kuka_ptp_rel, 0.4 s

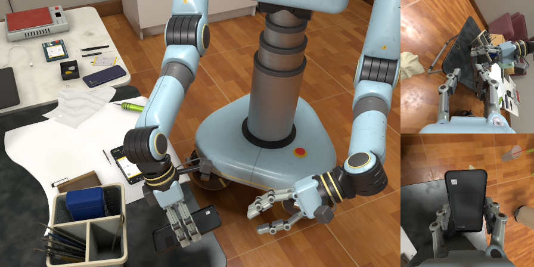R joints 49 -10 46 14 -79 56, 626 -52 108, 6 37 -93, 78 57 28, 71. L joints 25 3 79 60 -66 161, 595 92 171, 43 -76 -49, -31 -63 71, 30. Torso joints 211. Camera 1068 156 852, -68 -27 -69, -37 93 0

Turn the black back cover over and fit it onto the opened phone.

R: PTP_REL {A1 1.81, A2 -0.55, A3 -1.64, A4 2.93, A5 2.39, A6 5.34}
R: GRIP(68.0)
L: PTP_REL {A1 -0.77, A2 -1.67, A3 -3.28, A4 8.09, A5 7.47, A6 -1.50}
